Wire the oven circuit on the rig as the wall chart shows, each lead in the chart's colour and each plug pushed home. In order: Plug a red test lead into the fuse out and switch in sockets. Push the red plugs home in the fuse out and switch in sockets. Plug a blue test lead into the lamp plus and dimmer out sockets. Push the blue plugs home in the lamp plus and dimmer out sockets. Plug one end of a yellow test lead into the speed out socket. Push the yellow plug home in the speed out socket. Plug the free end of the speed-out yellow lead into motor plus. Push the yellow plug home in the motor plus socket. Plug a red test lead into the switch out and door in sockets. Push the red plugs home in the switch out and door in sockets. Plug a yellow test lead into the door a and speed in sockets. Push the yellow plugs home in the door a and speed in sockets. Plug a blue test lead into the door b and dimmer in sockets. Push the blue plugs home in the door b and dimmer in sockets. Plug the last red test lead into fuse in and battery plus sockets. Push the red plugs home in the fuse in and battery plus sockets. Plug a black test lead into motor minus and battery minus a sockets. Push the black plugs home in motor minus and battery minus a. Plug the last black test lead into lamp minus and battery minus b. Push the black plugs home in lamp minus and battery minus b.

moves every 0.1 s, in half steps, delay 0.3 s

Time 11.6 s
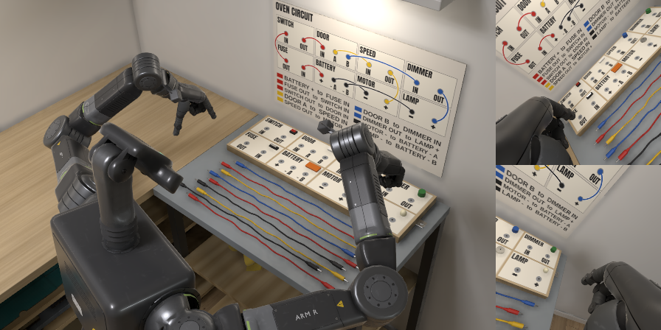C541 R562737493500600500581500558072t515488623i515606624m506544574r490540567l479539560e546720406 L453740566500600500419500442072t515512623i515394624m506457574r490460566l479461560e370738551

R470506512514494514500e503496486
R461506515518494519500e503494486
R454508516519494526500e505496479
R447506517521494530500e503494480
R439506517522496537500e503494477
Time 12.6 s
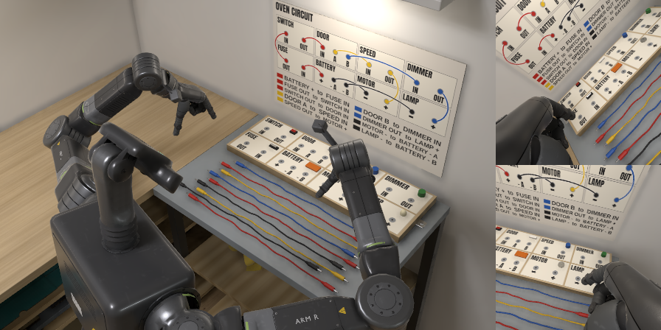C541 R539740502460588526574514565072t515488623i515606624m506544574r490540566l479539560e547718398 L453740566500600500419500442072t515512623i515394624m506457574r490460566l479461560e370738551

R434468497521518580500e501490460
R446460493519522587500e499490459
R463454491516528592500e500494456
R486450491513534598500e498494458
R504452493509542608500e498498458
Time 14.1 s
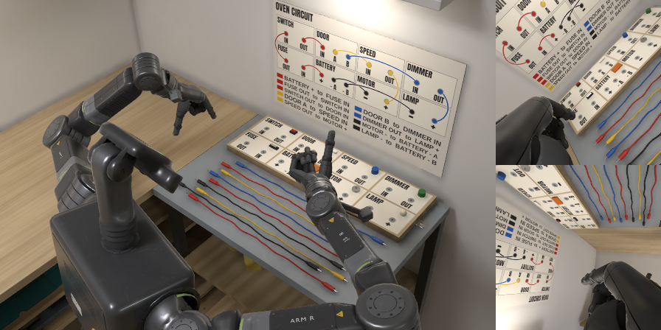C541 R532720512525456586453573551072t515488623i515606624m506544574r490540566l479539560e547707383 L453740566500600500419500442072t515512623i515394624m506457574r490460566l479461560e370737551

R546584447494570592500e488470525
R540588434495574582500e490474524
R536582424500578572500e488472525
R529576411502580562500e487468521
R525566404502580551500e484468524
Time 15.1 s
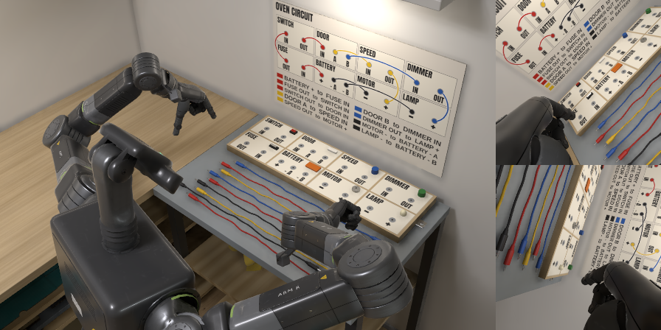C541 R554762477583556492504509599072t515488623i515606624m506544574r490540566l479539560e542693394 L453740566500600500419500442072t515512623i515394624m506457574r490460566l479461560e370737551

R501506408503564500500e487480518
R498500416503556494500e488482517
R497496425502550493500e488484514
R496492435502542490500e490486513
R496490443500536489500e493492513
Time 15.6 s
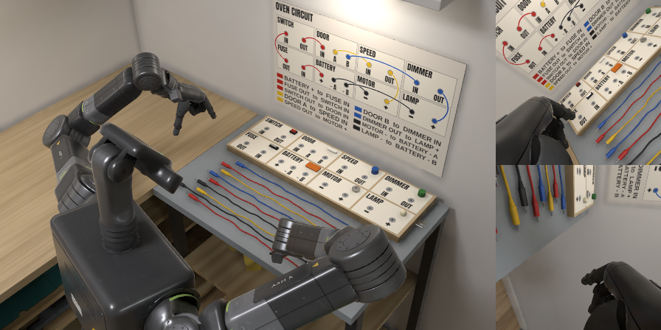C541 R554768450560563450560507580072t515488623i515606624m506544574r490540566l479539560e538687397 L453740566500600500419500442072t515512623i515394624m506457574r490460566l479461560e370737551

R495488452500530489500e493490510
R495488460500524492500e493492507
R496490470499518493500e496496507
R499494479500512494500e497496506
R499496487500508497500
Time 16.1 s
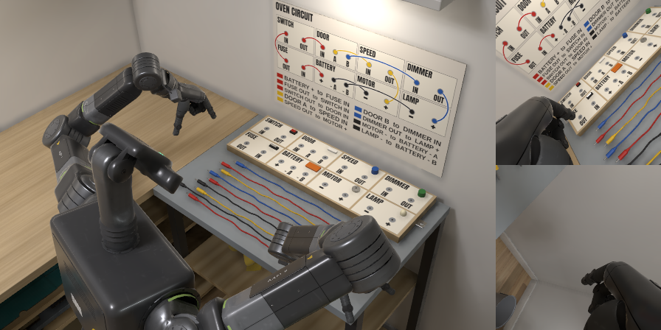C541 R552765434545559433583500556072t515488623i515606624m506544574r490540566l479539560e536684400 L453740566500600500419500442072t515512623i515394624m506457574r490460566l479461560e370737551

hold
hold
hold
hold
hold
R502498496
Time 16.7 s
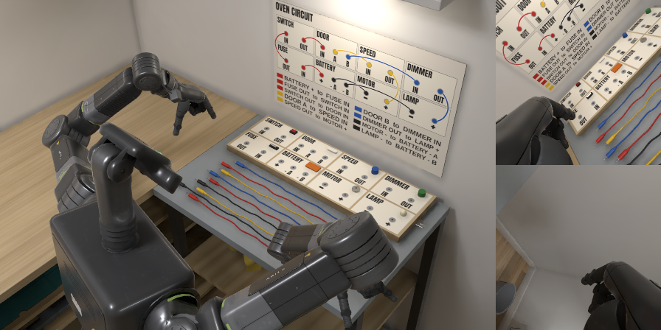C541 R552764431541557429587498549072t515488623i515606624m506544574r490540566l479539560e535683400 L453740566500600500419500442072t515512623i515394624m506457574r490460566l479461560e370737551

hold
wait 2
B502501502
B509503512
B521507528
B533512545
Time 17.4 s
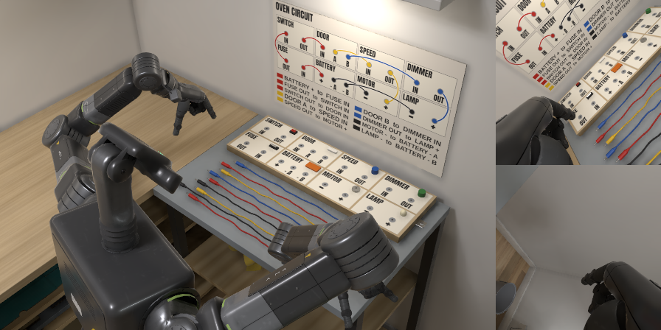C541 R552764431541557429587498549072t515488623i515606624m506544574r490540566l479539560e535683400 L453740566500600500419500442072t515512623i515394624m506457574r490460566l479461560e370737551

B542516556
B547519563
R498498501 B549520566
B546518563
B539515554
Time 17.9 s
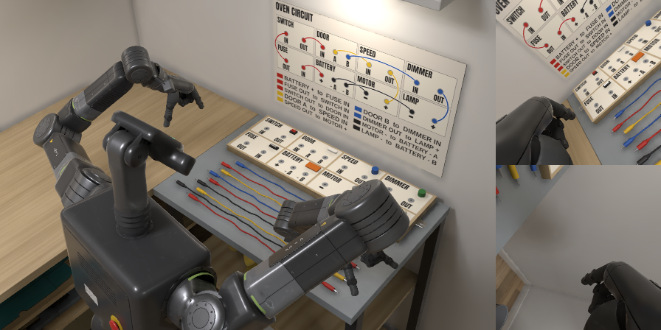C541 R558764457550558435581497559072t515488623i515606624m506544574r490540566l479539560e545683425 L443740579500600500426500432072t515512623i515394624m506457574r490460566l479461560e362737555

B530511540
B518506524
hold
hold
hold
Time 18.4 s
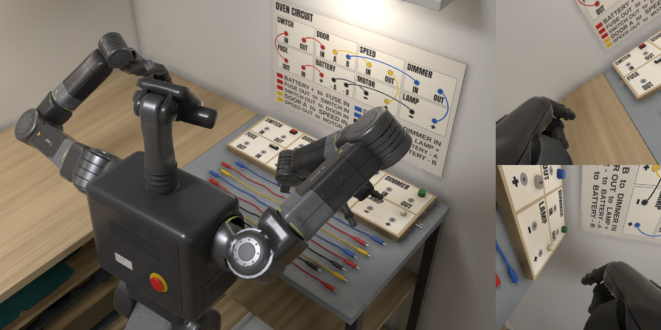C541 R560764507562557447566498575072t515488623i515606624m506544574r490540566l479539560e555682472 L422740602500600499442500418072t515512623i515394624m506457574r490460566l479461560e348737559

hold
hold
hold
hold
hold
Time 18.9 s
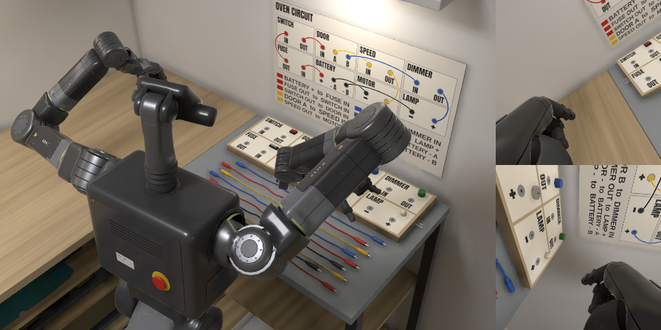C541 R560764509563557448565497576072t515488623i515606624m506544574r490540566l479539560e555683475 L420739601500600500444500417072t515512623i515394624m506457574r490460566l479461560e347737559

hold
E488490
E470474
E455462
E459466
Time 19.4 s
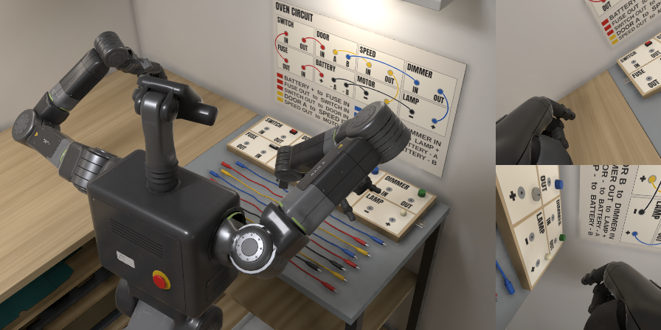C541 R560764509563557448565498576072t515488623i515606624m506544574r490540566l479539560e555683475 L421740602500600500444500417072t515512623i515394624m506457574r490460566l479461560e347737560

hold
hold
hold
hold
hold
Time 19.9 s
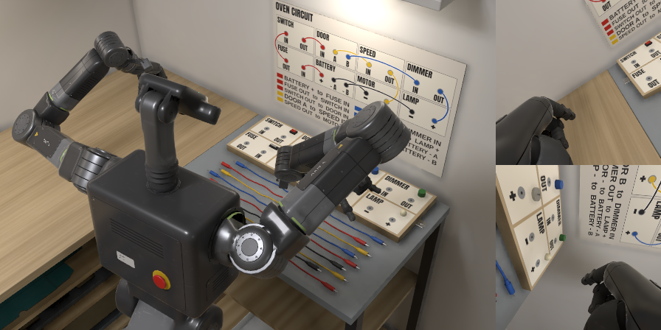C541 R560764509563557448565498576072t515488623i515606624m506544574r490540566l479539560e555683475 L421740602500600500444500417072t515512623i515394624m506457574r490460566l479461560e347737560

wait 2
R501500497t500506502i500495502 L507502495501500502500t500494502i500505502
R501502497t500511502i500489502 L513506494503500505500t500489502i500511502
R499504498t500511501i500489501 L523514491508502509500t500489501i500511501
R500506500t500511500i500488500 L532518490511502512500t500489500i500512500
R500508500t500509499i500490499 L538522489511502512500t500491499i500510499
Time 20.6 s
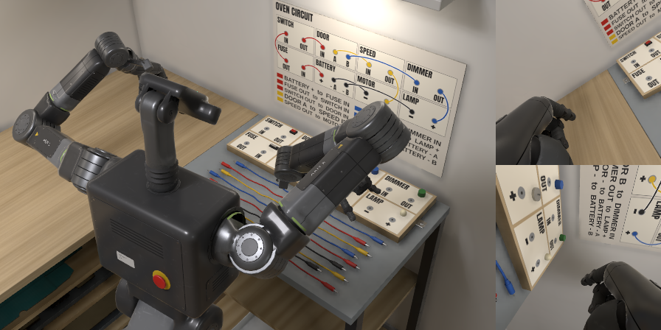C541 R560764509563557448565498576067t515491624i515602625m506544574r490540566l479539560e555683475 L421740602499600500444500417067t515509624i515398625m506457574r490460566l479461560e348737560

R501508497t500510500i500488500 L538524489512502514500t500490500i500511500
R501508497t500512500i500488500 L539526486513502515500t500488500i500512500
R499508498t500512500i500488500 L539524486512502514500t500488500i500512500e537510523
R499508498t500510500i500488500 L539526486512502514500t500490500i500512500e533502521
R499508498t500509500i500488500 L537526487512502514500t500491500i500512500e535504520
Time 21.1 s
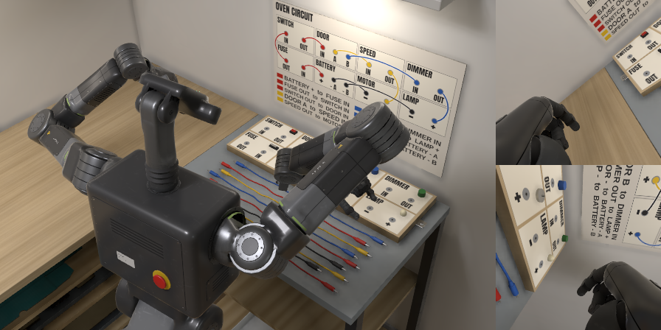C541 R560766510563557448565498576040t515508625i515582625m506544574r490540566l479539560e555684476 L429746600489599509442501418040t515492625i515417625m506457574r490460566l479461560e355741565

R501508497t500509500i500488500 L539526486513502515500t500491500i500511500e539504522
R501508497t500510500i500495500 L540524487513502515500t500490500i500505500e539502522
R499508498i500497500 L540524487512504514500t500490500i500505500e545504520
R499508498500502500500t501511497i502488496m500500499r500500499l500500499 L539524486512504514500t500490497i501512497m500500499r500500499l500500499e542504520
R498508497t500501500i500498500m500500501r500501500l501500500 L539526486512502514500t500499500i500502500m500500501r500499500l501500500e542500520
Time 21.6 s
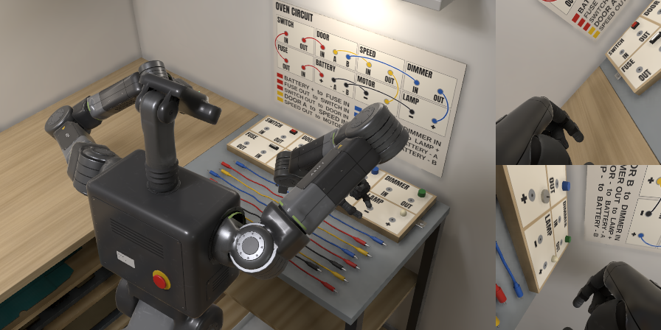C541 R559769510563557448565498576015t515524625i516564626m506544574r490540566l479539560e555686478 L438754598476595520441502419015t515476625i516435626m506457574r490460566l479461560e365743571

R498506497t500503499i500498499m500500501 L539526486512502514500t500496499i500504499m500500501e548504518
R499506498t501516495i502487495m500500498r500500498l500500499 L539526486512502514500t502484495i503514495m500500498r500500498l500500498e552512516
R501508497t499500501i499502501m500500499r500499500l499500500 L537526487513502515500t500501500i500499500m500499500r500501500l499500500
R501508497t500503499i500498500r500500499l500500499 L537526487513502515500t499505502i498493502l500500501
R499508498t499493502i498508503m500500501r500500501l500500501 L539528486512502514500m500500501r500500501e549500512
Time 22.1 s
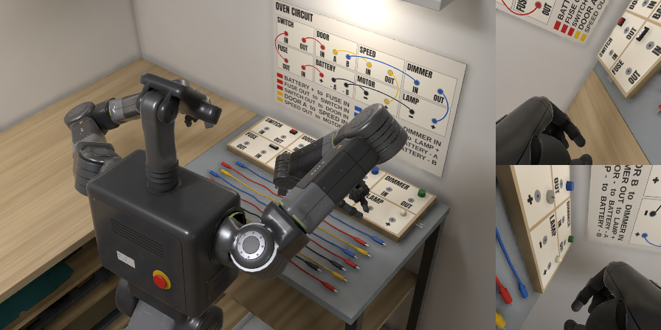C541 R559771510563557447566498575003t516533624i516558624m506544575r490541566l479539559e555687480 L448760595465589530438503421001t515466624i516443624m506457574r490459566l479461559e376744576

R499508498t500496501m500500501 L540528487512502514500i499496501e549478515
R499508498 L538526489512504514500e547462516
R499508498i500502500 L537526487512504514500e549458515
R499508498 L537526487512502514500e555458513
R498508497 L537528487512502514500e563460510
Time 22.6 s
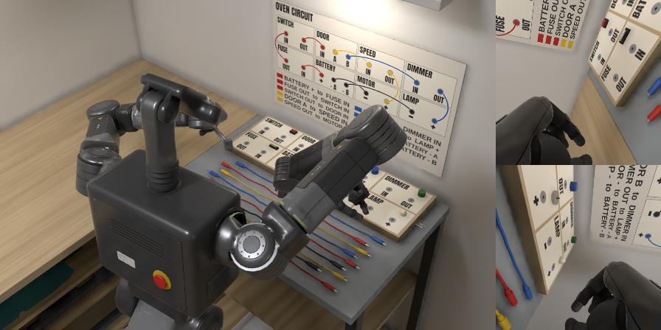C541 R559774510563557447566498575003t515534624i516559625m506544574r490540566l478539560e555689481 L457768593455580540437503423004t515467625i516440625m506456574r490460566l479461560e390745579

R498510497 L535530488512502514500e565464507
R499518498 L531534489512502514500e562474502
R497528499 L528540488512502514500e559484498
R497540499 L519548489511504512500e554496494
R499546498502502499500 L513552491510504510500e544506494
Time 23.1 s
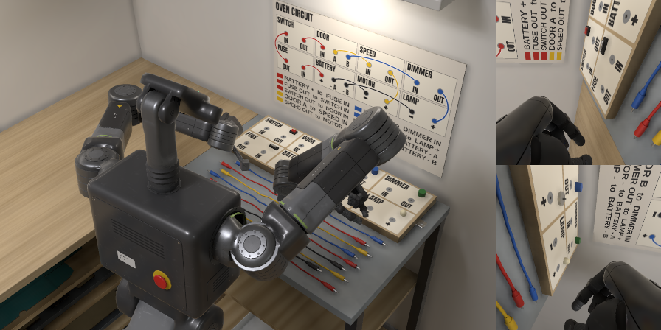C541 R559776510563557447566498575004t515533624i516560625m506544574r490540566l478539560e555691483 L466775591446568549435503424004t515467625i516440625m506456574r490460566l479461560e404735582

R499540498 L507542493507502507500
R499528498 L503530493505500507500
R499514498 L499514496502500503500
hold
hold
